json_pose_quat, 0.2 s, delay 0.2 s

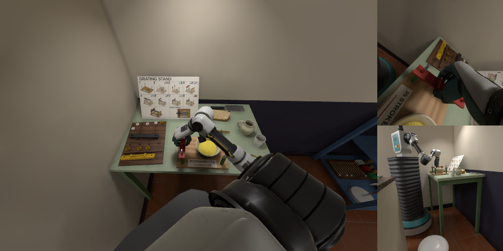R 373 -242 970, 0 -2 -100, 56 83 -2, 25, tips 16 28 124, 21 68 125, 4 67 125, -12 66 122, -27 65 109. Base. Head -36 49. Camera 54 -51 1548, 53 -38 -75, -59 -81 0
{"arm": {"position": [0.373, -0.242, 0.970], "rotation": [0.002, 0.295, 0.955, -0.011], "gripper": 0.025, "thumb": [0.016, 0.028, 0.124], "index": [0.021, 0.068, 0.125], "middle": [0.004, 0.067, 0.125], "ring": [-0.012, 0.066, 0.122], "little": [-0.027, 0.065, 0.109]}, "base": [0.000, 0.000, 0.000], "head": [-0.626, 0.851]}

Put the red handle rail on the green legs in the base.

{"arm": {"position": [0.373, -0.242, 0.969], "rotation": [0.002, 0.296, 0.955, -0.011], "gripper": 0.041, "thumb": [0.016, 0.017, 0.124], "index": [0.021, 0.077, 0.125], "middle": [0.004, 0.077, 0.125], "ring": [-0.012, 0.075, 0.122], "little": [-0.027, 0.077, 0.109]}}
